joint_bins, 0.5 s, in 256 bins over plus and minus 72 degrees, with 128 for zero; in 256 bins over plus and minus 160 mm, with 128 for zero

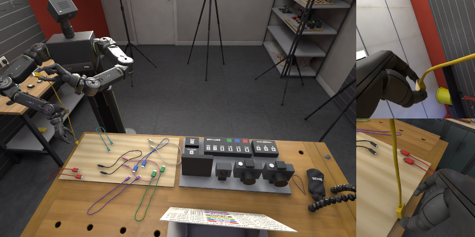R joints 77 32 -106 96 31 -44 113, 570 -36 68, 4 45 -89, 99 -15 -3, 28, tips 13 11 105, 13 68 105, 5 36 63, -8 34 56, -17 33 50. L joints 84 31 -75 67 28 56 18, 623 26 522, 51 -83 21, 67 23 -71, 7, tips 13 -26 104, 13 -53 105, 5 -37 53, -9 -36 47, -18 -35 43. Torso joints 847. Base. Camera 1440 501 925, -73 9 -68, 16 99 -4

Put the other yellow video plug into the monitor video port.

121 123 130 120 121 131 131 48 128 132 128 128 123 128 128 128 128 128 128 128 128 128 128 128 128 128 128 128 128 128 0 128 128 128 128 128 128 128 128 128 128 128 128 128 128 128 128 128 128 128
